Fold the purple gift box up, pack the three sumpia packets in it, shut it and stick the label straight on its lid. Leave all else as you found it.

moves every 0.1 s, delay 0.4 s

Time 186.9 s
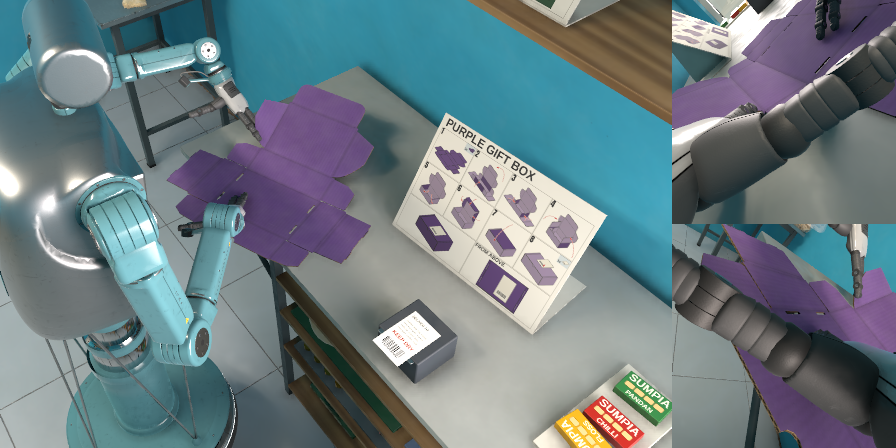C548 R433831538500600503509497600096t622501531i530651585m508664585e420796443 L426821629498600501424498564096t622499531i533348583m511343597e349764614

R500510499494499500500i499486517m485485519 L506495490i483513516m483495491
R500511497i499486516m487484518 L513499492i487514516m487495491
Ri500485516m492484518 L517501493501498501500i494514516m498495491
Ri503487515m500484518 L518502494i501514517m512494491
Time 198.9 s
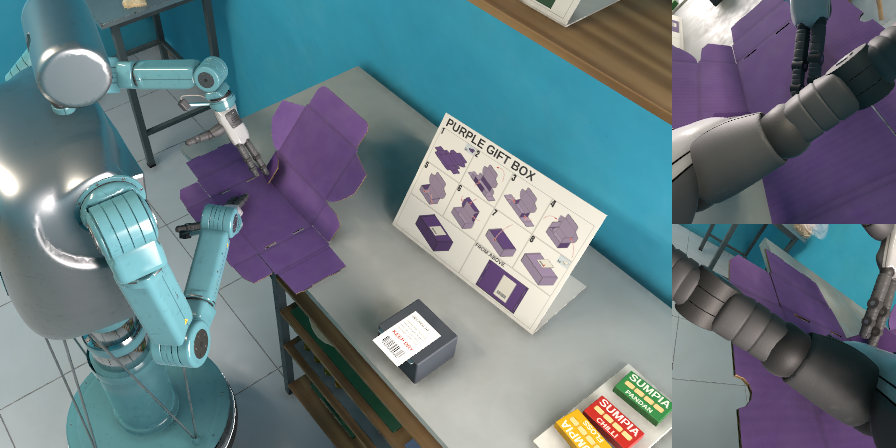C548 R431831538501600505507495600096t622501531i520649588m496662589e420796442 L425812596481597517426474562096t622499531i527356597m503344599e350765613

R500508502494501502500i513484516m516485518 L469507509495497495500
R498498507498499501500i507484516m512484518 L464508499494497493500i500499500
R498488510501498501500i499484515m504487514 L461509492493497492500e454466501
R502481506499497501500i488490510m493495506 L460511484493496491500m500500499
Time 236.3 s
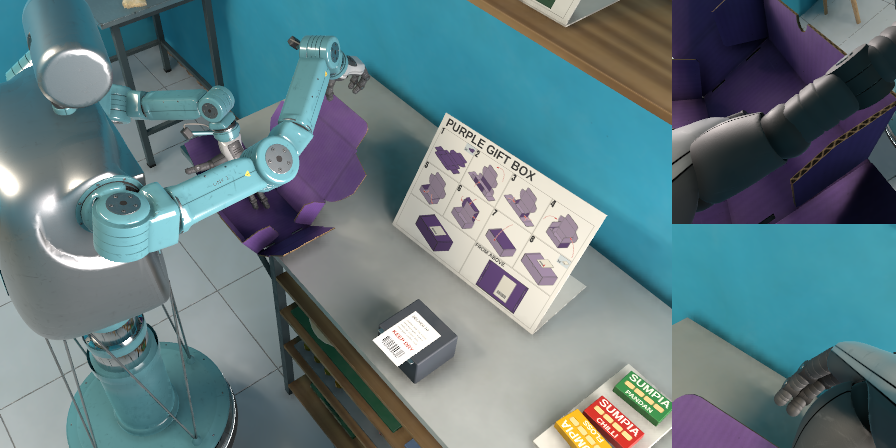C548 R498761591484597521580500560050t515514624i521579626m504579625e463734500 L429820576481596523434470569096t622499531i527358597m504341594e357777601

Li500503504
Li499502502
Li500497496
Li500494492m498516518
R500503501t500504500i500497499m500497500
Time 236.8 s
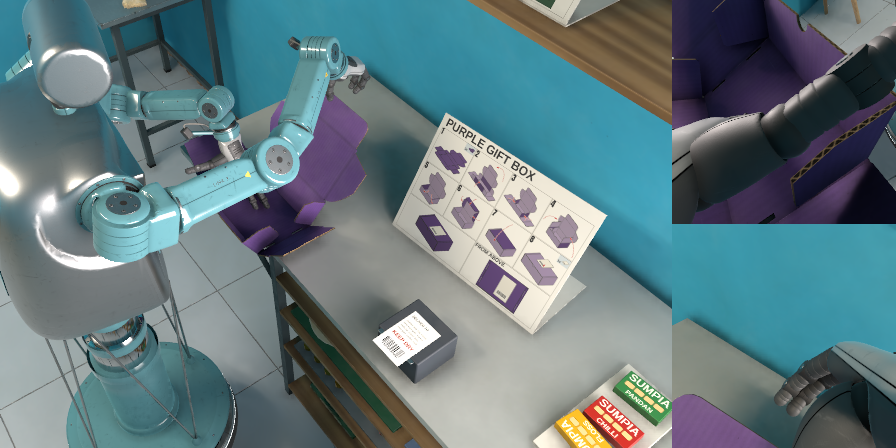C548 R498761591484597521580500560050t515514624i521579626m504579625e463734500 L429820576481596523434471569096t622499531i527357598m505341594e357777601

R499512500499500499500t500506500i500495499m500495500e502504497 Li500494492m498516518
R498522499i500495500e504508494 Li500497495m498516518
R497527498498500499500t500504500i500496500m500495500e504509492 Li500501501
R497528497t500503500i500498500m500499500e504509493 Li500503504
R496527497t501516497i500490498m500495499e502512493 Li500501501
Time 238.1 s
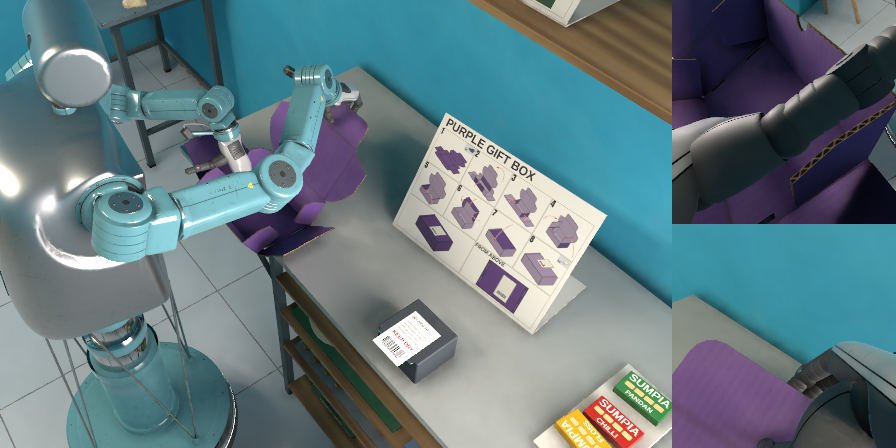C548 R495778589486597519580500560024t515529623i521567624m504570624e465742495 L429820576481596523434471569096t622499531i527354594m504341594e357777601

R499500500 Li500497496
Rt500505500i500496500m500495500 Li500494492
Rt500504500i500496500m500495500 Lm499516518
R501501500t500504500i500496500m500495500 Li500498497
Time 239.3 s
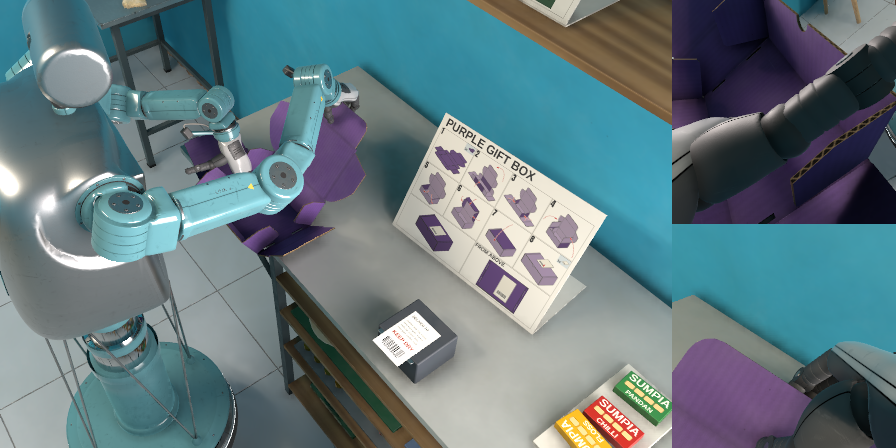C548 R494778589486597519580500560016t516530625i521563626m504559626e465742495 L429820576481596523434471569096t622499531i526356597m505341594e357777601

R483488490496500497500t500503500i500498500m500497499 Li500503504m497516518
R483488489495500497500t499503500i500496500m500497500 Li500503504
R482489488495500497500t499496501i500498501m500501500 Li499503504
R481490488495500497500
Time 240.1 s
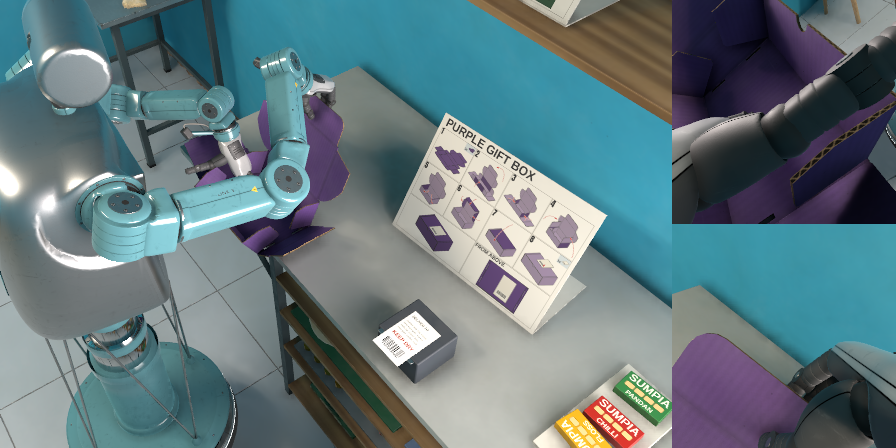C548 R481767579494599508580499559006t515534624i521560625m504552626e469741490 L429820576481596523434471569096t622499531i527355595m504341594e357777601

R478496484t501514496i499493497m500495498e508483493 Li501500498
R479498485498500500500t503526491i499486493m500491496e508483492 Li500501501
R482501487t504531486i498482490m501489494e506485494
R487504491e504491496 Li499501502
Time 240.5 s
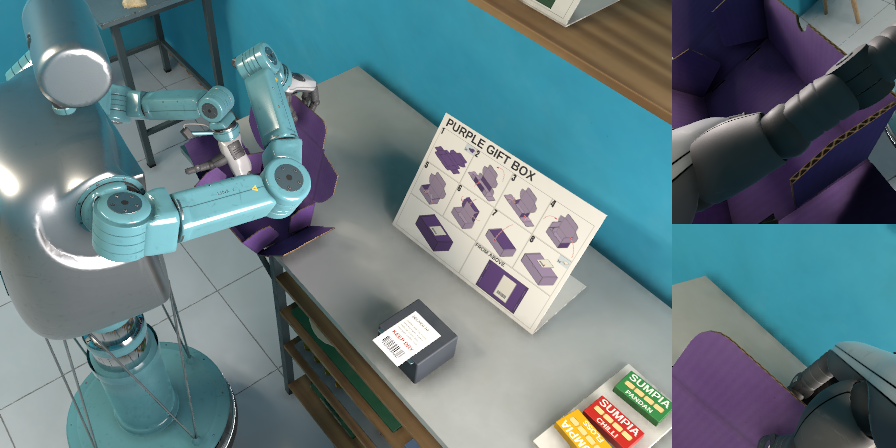C548 R472763573499600502580499559006t515532624i521554626m504553626e470739490 L429820576481596523434471569096t622499531i527356596m504341594e357777601

R493507495m501489494
R497509498t503527487
Li500501501
Li500501502
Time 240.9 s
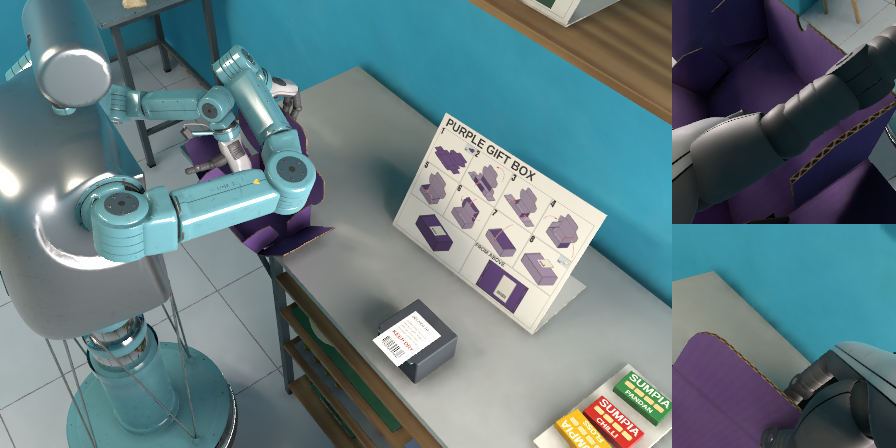C548 R463762566500600500581500559000t515539623i522551624m504551625e473732487 L429820576481596523434471569096t622499531i527356595m504341594e357777601

hold
Li499502503m499516518
L499507500503499505500
L505500493498499501500
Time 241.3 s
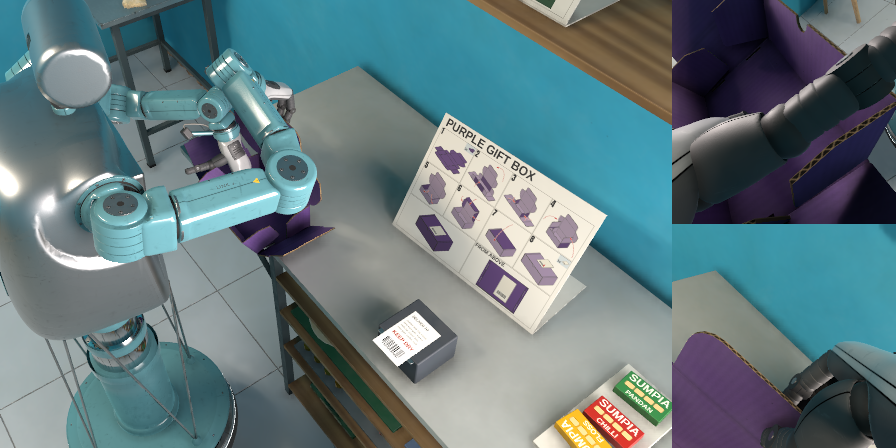C548 R461762564501600501581499559000t516539623i522550624m506551625e474731486 L429820576481596523434470569096t622499531i527356596m504341594e357777601

L507490491497500500500i500498497m500516517
L504478495i501499498m501514513
L497468505m502505504
L488463517501499502500m501493493
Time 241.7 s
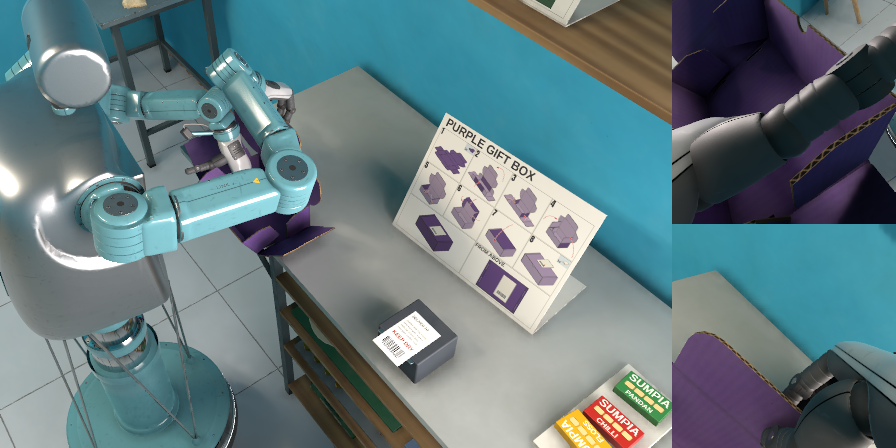C548 R461762564500600500581499559000t516539623i522550624m506551625e474731486 L430819575483596521433473569096t622499531i526358599m504344599e356778600

L481461525m500489489
L479460528m500490491
L478463527500498500500m500495495
L475468527499496500500
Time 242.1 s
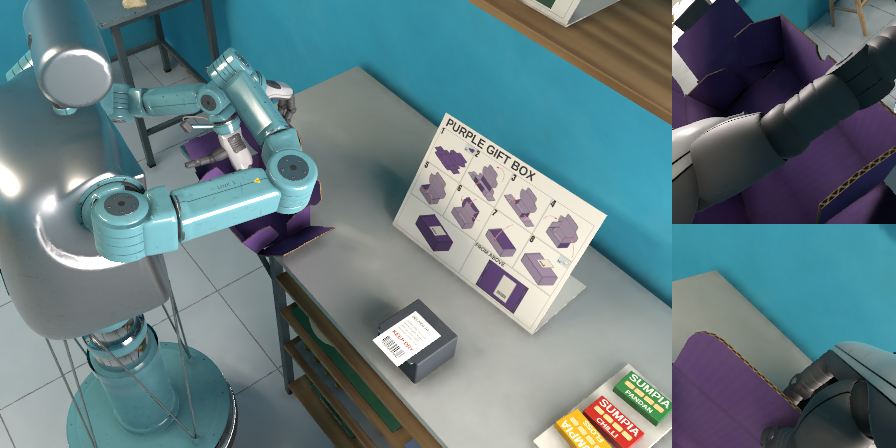C548 R461762565500600500581500559000t516539623i522550624m506551625e474731486 L431811574483597519433475570096t622499531i527357597m504359614e359776602

L469475527499494500500m500499499e468486514
L463481527499491499500m500496495e456486511
L459486526498489499500
L457489527498488499500m500498498
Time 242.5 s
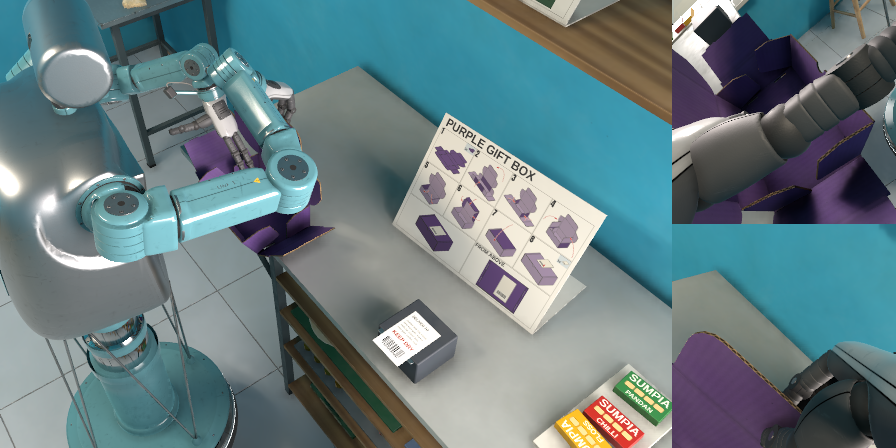C548 R461762565500600500581500559000t516539623i522550624m506551625e474731486 L422794584483597519432475569096t622499531i527357597m505346602e353768610

L467492521498491499500m500498498
L484496510m500499499
hold
hold
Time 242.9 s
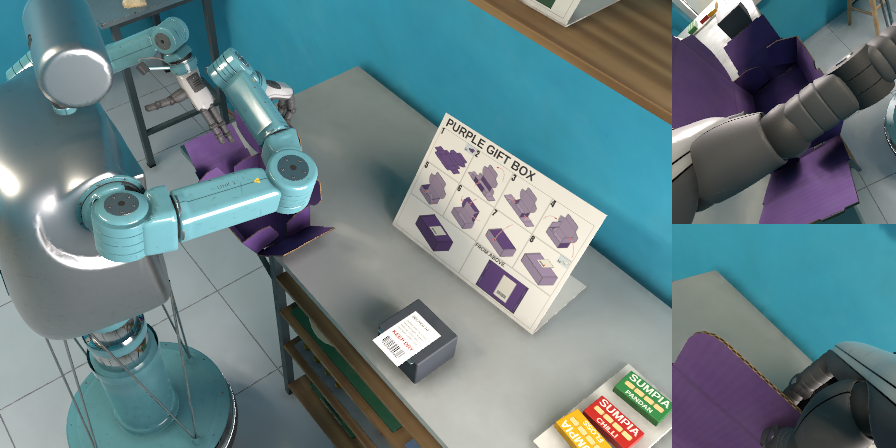C548 R461762565500600500581500559000t516539623i522550624m506551625e474731486 L404784597483598514422478559096t622499531i527357597m505346602e327758616

hold
hold
L499502504496494499500t497506517i498510511m499521517
L497504508491489499500t481515548i494537527m499543524
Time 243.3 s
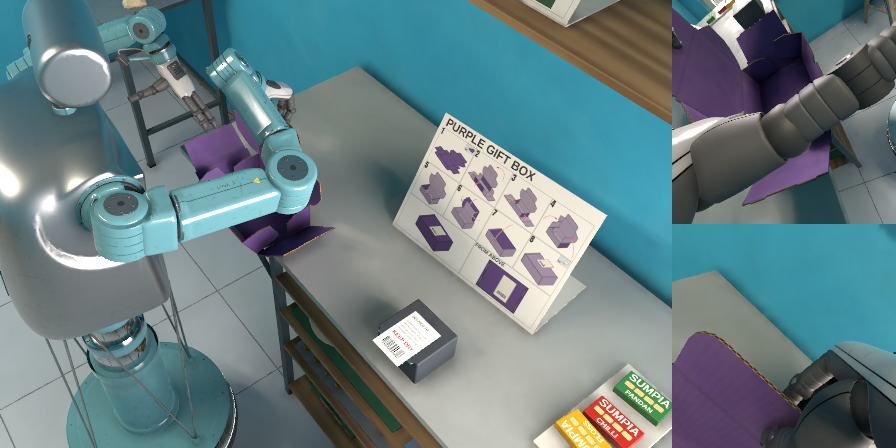C548 R461762565500600500581500559000t516539623i522550624m506551625e474731486 L397783600483598511419480554096t622499531i527357597m505345601e321755616

L495506509489487499500t455519568m500540520
Rt504527487m499489494 L495506509489487499500t426515565
L495505509489487499500t412502543m500511501
L495505509489487499500
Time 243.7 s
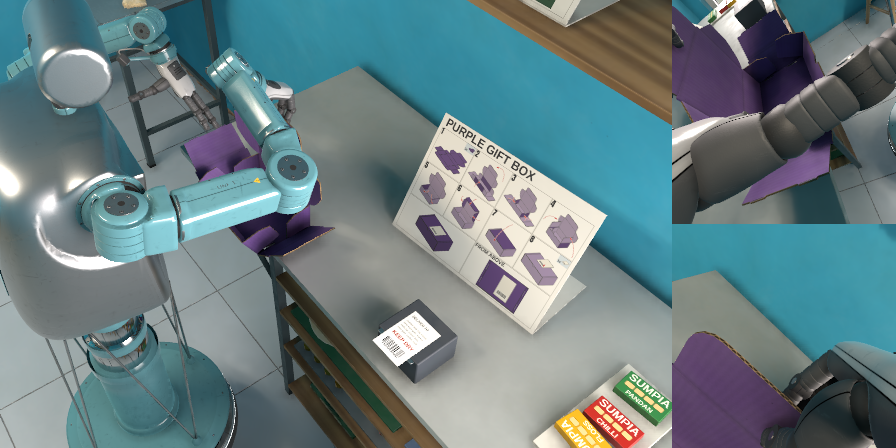C548 R461762565500600500581500559000t516539623i522550624m506551625e474731486 L397783601483598506416482550096t621500543i526362604m504357612e318755615

L495505508489487499500t468494506
L495506508489487498500t490497501
L494506509489487499500
L494506509489487499500
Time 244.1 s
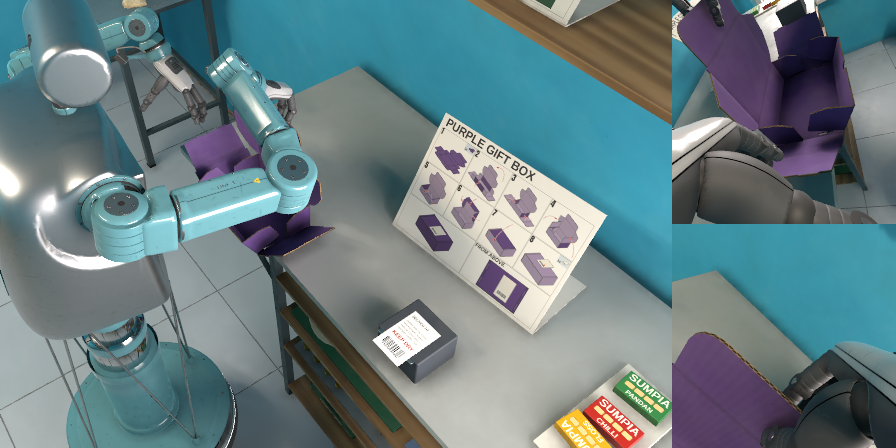C548 R461762565500600500580500559000t515539623i522550624m502550624e474731486 L394785604486598487407491535096t534517621i521394624m504392625e312757611

L495506508489487499500
L496506507489487499500
L497508505489488499500
L498511503489488499500
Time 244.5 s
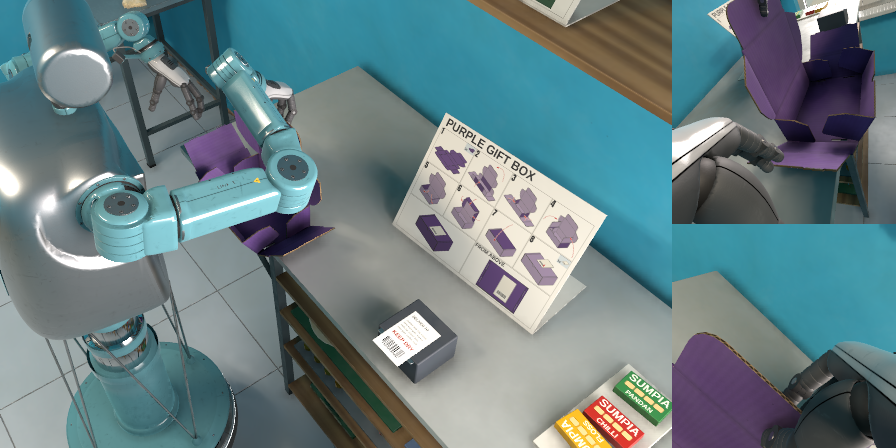C548 R461762565500600500580500559000t515539623i522550624m502550624e474731486 L392787606492595471402497520096t516512623i521394624m504394625e308760607

L500513500489487499500
L502515498489487499500
L502516497489487498500
L502517496489487498500
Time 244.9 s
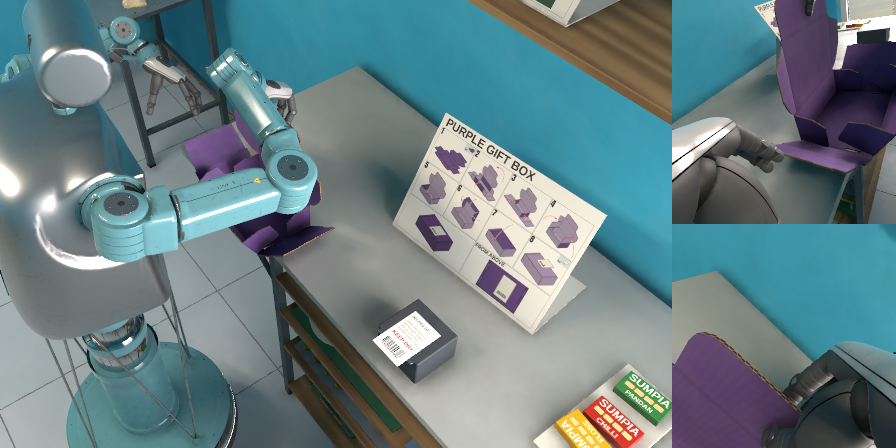C548 R461762565500600500580500559000t515539623i522550624m502550624e474731486 L391789609501589454400501501096t515512623i521394624m504394625e305765601

L502517496489487499500
L503517496490487499500
L503516496490487499500
L502516495489487499500
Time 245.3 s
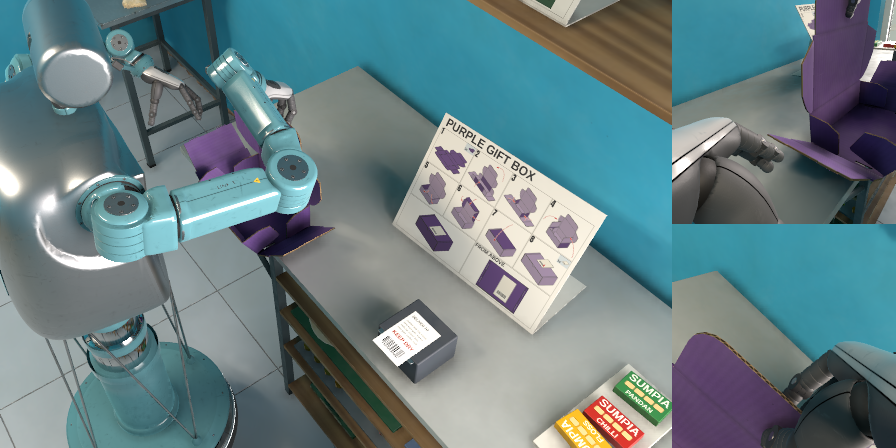C548 R461762565500600500580500559000t515539623i522550624m502550624e474731486 L391795608513580441402502481096t515512623i521394624m504394625e303770593

L502517495489487499500
L502517495489487499500
L504517493490488499500
Rt504528487m503488494 L507517489491490499500
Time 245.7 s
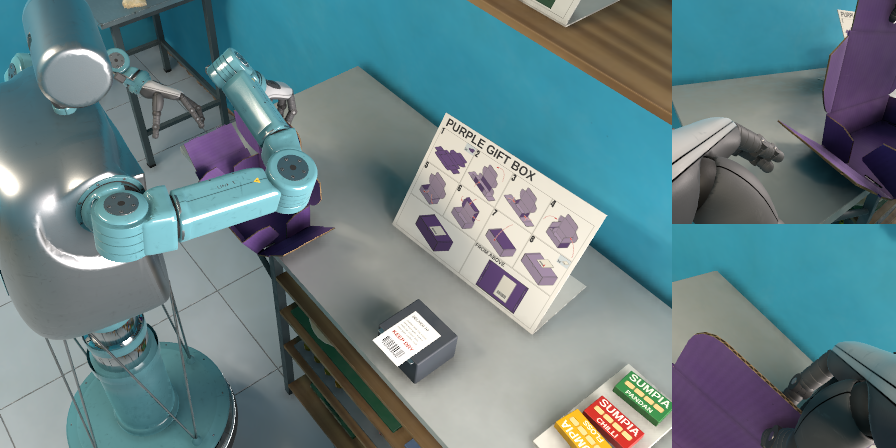C548 R461762565500600500580500559000t515539623i522550624m502550624e474731486 L393802605529568433408499460096t515512623i521394624m504394625e302777582

L514516481494493499500e507513477
L520515473497496499500
Rt503528487i497482491m498491495 L526510466
L526505465
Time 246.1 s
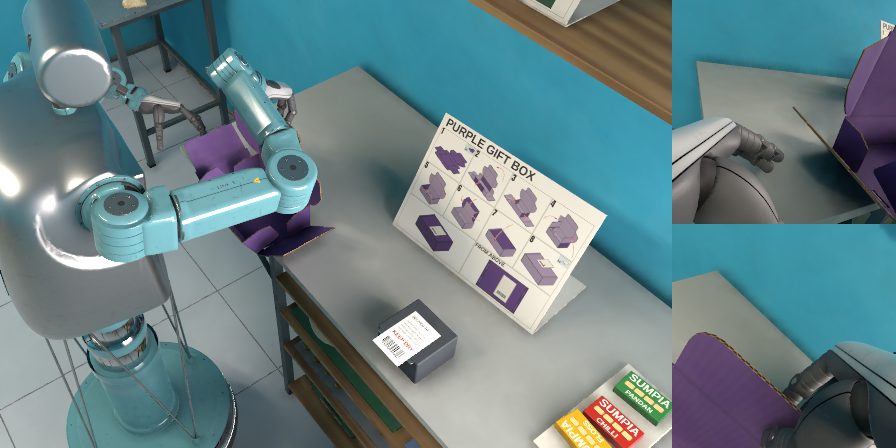C548 R461762565500600500580500559000t515539623i522550624m502550624e474731486 L394808603541558430416494446096t515512623i521394624m504394625e302780575

L517502477500500500500
hold
L501500500
Ri498483491m498490495
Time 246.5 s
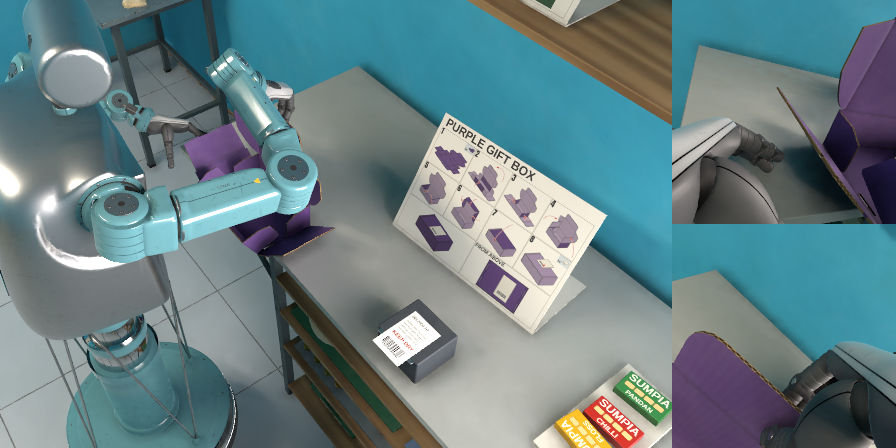C548 R461762564500600500581500559000t516539623i522550624m508550625e474731486 L402814592547553429420492441096t515512623i521394624m504394625e305785566

R501509501 L501500499
R506509505 L506499493500499500500
R512510509m502488494 L511497486501498499500
R516511510 L512495483505495498500
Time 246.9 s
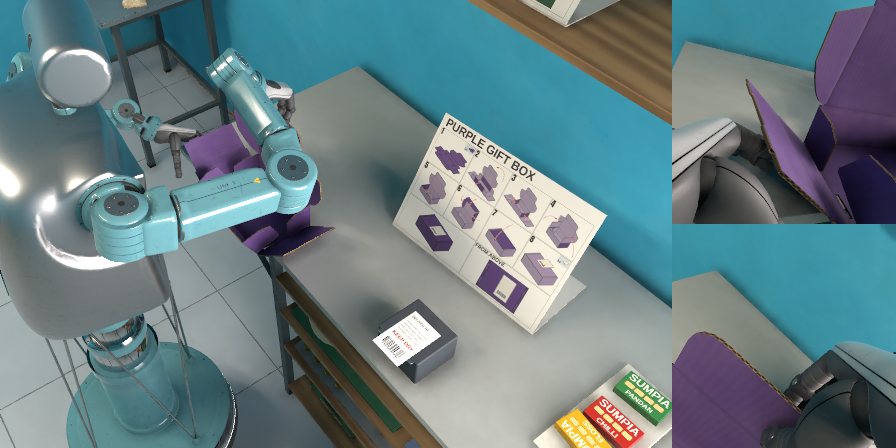C548 R461762565500600500581500559000t516539623i521550624m507551625e474731486 L407814586547553429420492441096t515512623i521394624m504394625e306787563

R516511511 L510494483507492497500
R516511510m503490495 L509493482509489496500e496499465
R514511509 L509493482510488496500e495497464
R509510506 L511493483509488497500e499497465
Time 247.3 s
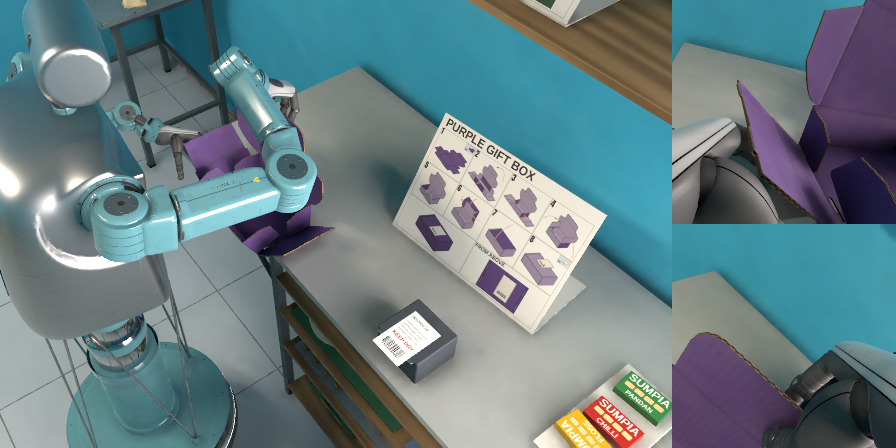C548 R464762567500600500581500559000t514539623i521550624m502550625e473731487 L410813582549554431421494439096t515512623i521394624m504394625e307787559

L513493485508489499500i501501500e506499468
R501509500 L517492492508493501500e515505479
L519492499507496503500e520509493
L514495502504499503500
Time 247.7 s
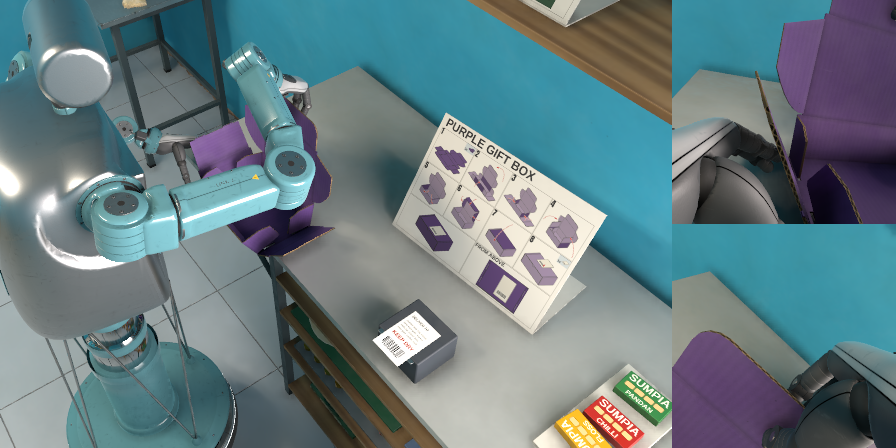C548 R470763571500600500580500559000t514539623i521550624m502551625e472731488 L413811576560559446431505428096t515512623i520394624m504394625e306787547

Li502500500
hold
L501501500
hold
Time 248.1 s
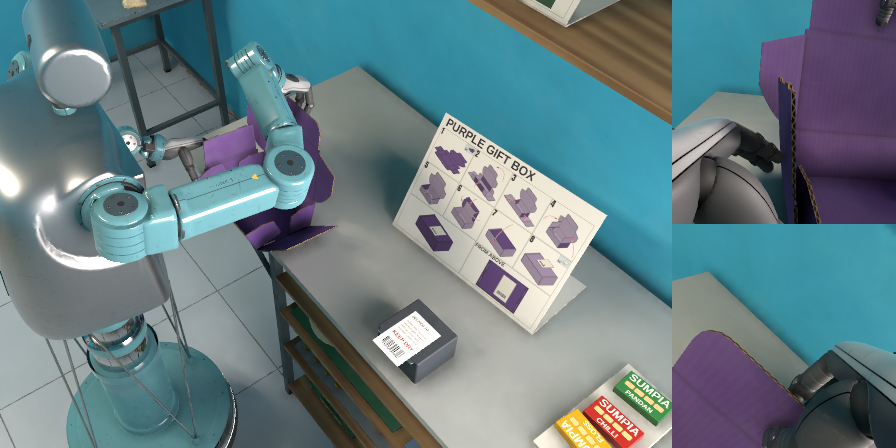C548 R471763572500600500580500559000t514539623i521551624m501551625e472731488 L420808573565565460439513422096t515513623i521395624m504394625e311789538

R499508498
R494508495 Li501502500
R488507491 Lt501499501i500503501
R485507489 Li500504501
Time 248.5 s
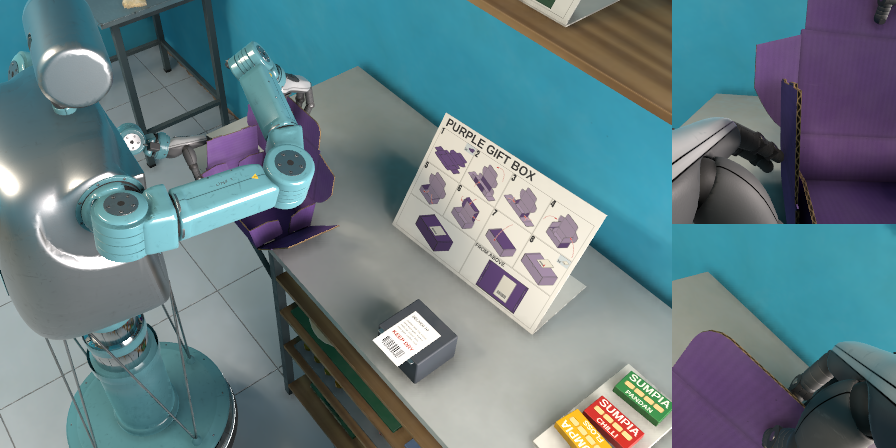C548 R471763572500600500580500559000t514539623i521551624m501551625e472731488 L421807573564566461439513422096t515513623i521395624m504394625e313789539

R485507488 L501500500501500500500i500506502
R485508488 L503497498506503498500t502498501i500506502e495499510
R487508489 L506493496511506497500i501506502e491498522
R492508493 L507492495513508498500i501504501e492499527
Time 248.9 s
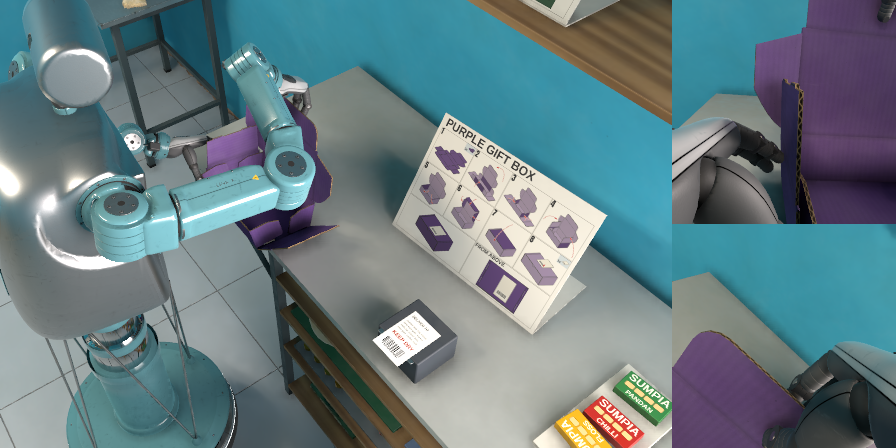C548 R467763570500600501580499559000t514539623i521551624m501551625e473731487 L421808573564566461439513422096t515513623i521396624m504394625e313789539

L508492493513508499500e496500526
L509493491513509501500
L510494491512509503500t500497501i504502500
L509497491512509506500i505501500
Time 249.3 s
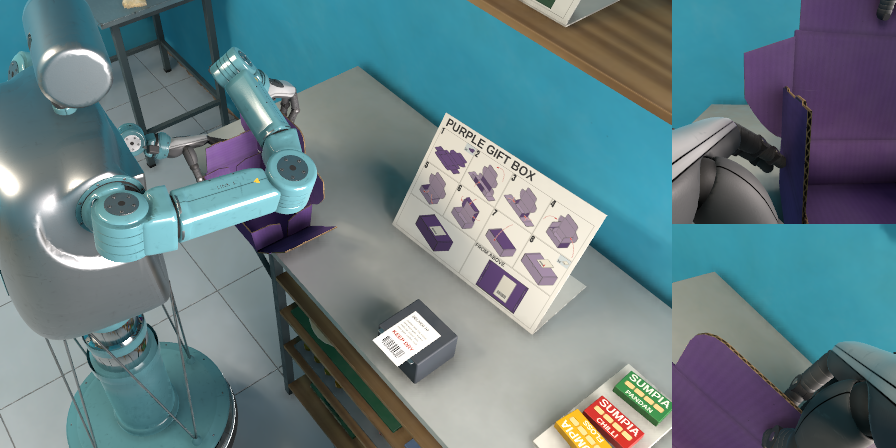C548 R462762565501600501581499559000t514539623i521550624m501551625e473732486 L422806573564569465435522427096t515513623i519402626m504394625e310789545

Rt507529486i499485492m504488493 L509500490512509508500t499500500i505501501
R498507502 L509502490512509510500
L508504492511508512500i506504501
L507506493509507513500
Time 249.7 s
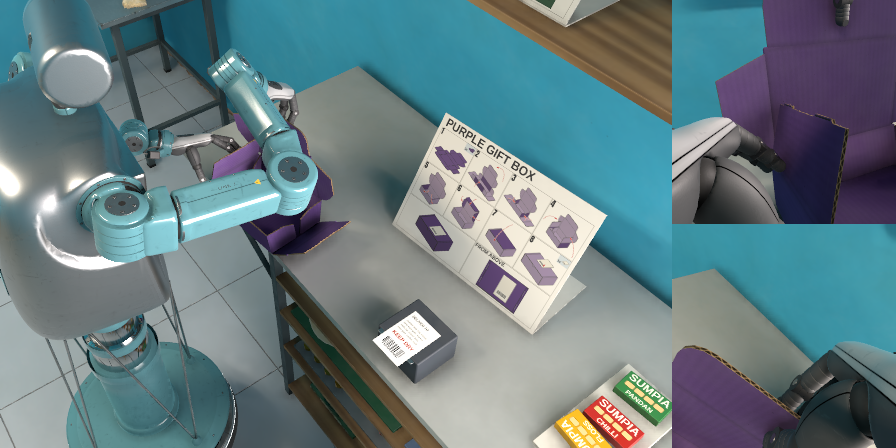C548 R462762564501600500581500559000t513538623i521549624m501552625e474732486 L425804570558577472427532439096t516512623i517404626m504394625e312790551

Rm497487492 L507507493508505514500
L506509494508504515500i501503501e527506512
L506511495507503516500i500503501m501502501e528505518
Rt509529486m501488493 L505515496506501517500i500502501m501504502e529504515
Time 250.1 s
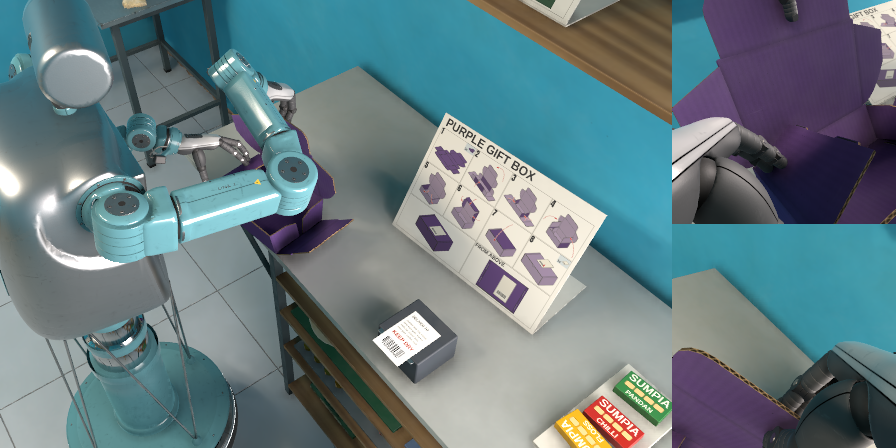C548 R462763564500600500581500559000t513538623i520549624m508551625e474732486 L428804567545587479418531451096t515512623i521403626m504394625e318793554

L505517496506500518500i499500500m501505503e531503513
L504520497505499519500i499499500m500507504e531502514
L502523499505497520500t504497501i498499499m500510504e531500515
Rt511529486i500486493m504488494 L501527501505495522500t506496502i498499500m499512504e532499514
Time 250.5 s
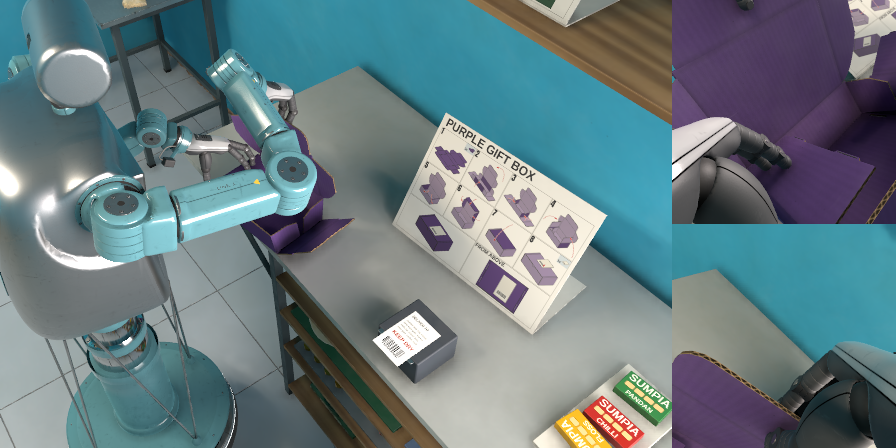C548 R461763564500600500581500559000t511538623i520549624m503552625e473732486 L429805566529595490412522459096t514513623i524406627m504390623e328795559

L500531503503493523500t507496502i497500500m499514504e532498512
R503502503500500500500 L503502502500500500500t507492503i496506501m499521504e500500500
Rm502486493 L501502503498501498500t507491503m499524504e494501497
L502503503497499503500t507489504i497506501m499520502e505500498
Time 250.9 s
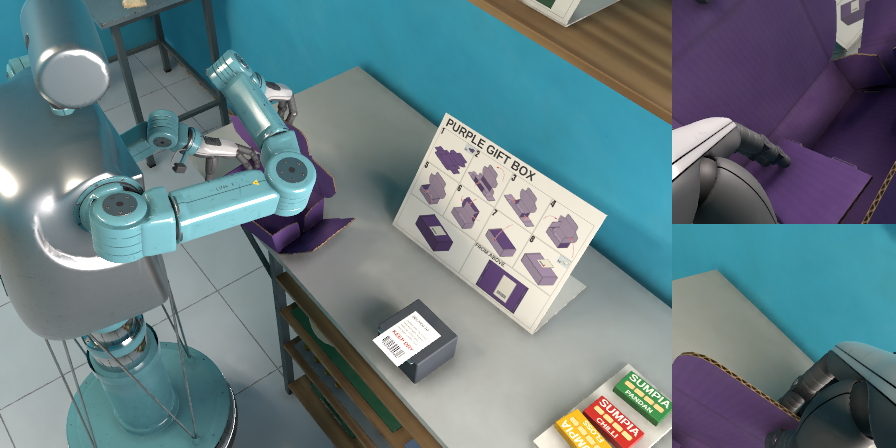C548 R461763564501600500580499559000t511538623i520549624m501553625e473732486 L431805565512599504410513459096t511514622i524403626m505386623e342795566

Rt511529486m499484492 Lt504489503i500494499m499514501
Rm497483490 Lt502488504i501491499
Lt502490503i501489497m500508501
Rm499484491 Lt499490503i501502500m501504500
